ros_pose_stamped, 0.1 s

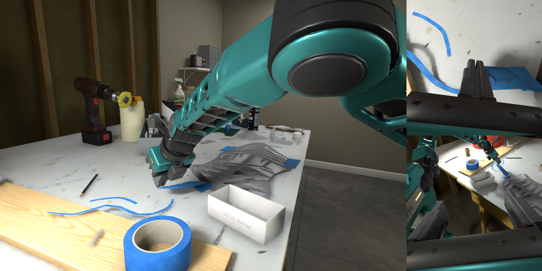R 288 -62 308, -8 95 -29, 99 11 8, 94. L 423 595 65, 60 20 -78, 32 -95 1, 2. Camera -122 661 315, 92 -31 -24, -31 -95 2
right_pose: {position: {x: 0.2884, y: -0.0623, z: 0.3077}, orientation: {x: -0.519, y: -0.615, z: -0.419, w: 0.421}}
right_gripper: {position: 0.0940}
left_pose: {position: {x: 0.4233, y: 0.5945, z: 0.0649}, orientation: {x: -0.930, y: -0.156, z: -0.329, w: 0.052}}
left_gripper: {position: 0.0016}

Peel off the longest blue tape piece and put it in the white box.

right_pose: {position: {x: 0.2882, y: -0.0620, z: 0.3078}, orientation: {x: -0.519, y: -0.615, z: -0.419, w: 0.420}}
left_pose: {position: {x: 0.4060, y: 0.6097, z: 0.0871}, orientation: {x: -0.930, y: -0.167, z: -0.323, w: 0.057}}
left_gripper: {position: 0.0000}
